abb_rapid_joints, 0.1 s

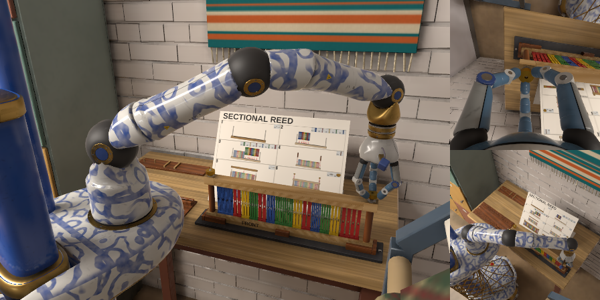R joints 57 57 32 58 -29 72 -117, 506 -414 178, 0 -1 -100, 3 100 -1, 20, tips 0 -17 145, 17 11 146, -15 9 146. Torso joints 585. Base. Camera -354 -722 664, 67 63 -39, 67 -74 -3
MoveAbsJ [57.5,57.3,32.1,57.7,-28.6,71.6,-117.1], vmax, fine, tool0;
g_MoveTo 20.4;
Set_thumb [0.0,-16.8,145.4];
Set_index [17.0,11.0,146.0];
Set_middle [-14.9,9.0,145.9];
Set_torso [585.3];
Set_base [0.0,0.0,0.0];

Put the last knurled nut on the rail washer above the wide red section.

MoveAbsJ [57.5,57.5,32.0,58.2,-28.7,71.0,-117.0], vmax, fine, tool0;
g_MoveTo 5.3;
Set_thumb [1.0,-9.8,143.0];
Set_index [-1.2,0.6,135.7];
Set_middle [-1.4,7.0,140.2];
Set_base [0.0,0.1,0.0];
